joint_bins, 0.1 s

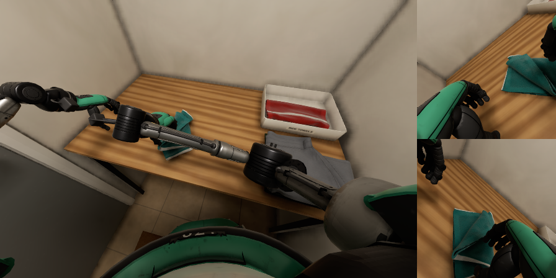R joints 51 -4 -67 95 2 -108 79, 435 105 129, 6 3 -100, 97 -24 5, 46, tips 15 17 124, 21 78 125, 4 77 125, -12 77 121, -28 79 110. L joints 34 63 -27 100 78 -59 -8, 517 286 148, 1 -8 -100, -88 48 -5, 58, tips 14 -10 124, 21 -83 125, 4 -83 125, -13 -84 121, -28 -86 110. Torso joints 281. Base. Head -7 49. Camera 101 -31 529, 59 -7 -80, -12 -99 -1

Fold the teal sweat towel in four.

125 131 126 130 127 130 129 86 128 133 128 128 124 128 128 127 128 128 127 128 128 123 128 128 128 128 128 128 128 128 154 128 128 128 128 128 128 128 128 128 128 128 128 128 128 128 128 128 128 128 128 128
